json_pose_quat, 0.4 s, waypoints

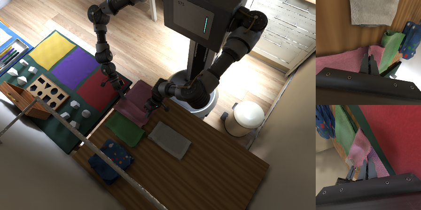R 561 -208 821, 34 70 -63, -33 -54 -77, 3. L 565 -1 823, 62 -12 -78, 77 -13 63, 3. Base. Camera 775 355 1949, -25 -28 -93, -61 79 -8
{"right": {"position": [0.561, -0.208, 0.821], "rotation": [0.421, -0.874, 0.229, -0.082], "gripper": 0.003}, "left": {"position": [0.565, -0.001, 0.823], "rotation": [0.260, 0.721, 0.607, 0.211], "gripper": 0.003}, "base": [0.000, 0.000, 0.000]}

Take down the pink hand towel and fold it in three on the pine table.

{"right": {"position": [0.551, -0.209, 0.811], "rotation": [0.423, -0.873, 0.228, -0.084], "gripper": 0.000}, "left": {"position": [0.556, -0.001, 0.814], "rotation": [0.262, 0.720, 0.606, 0.211], "gripper": 0.001}}
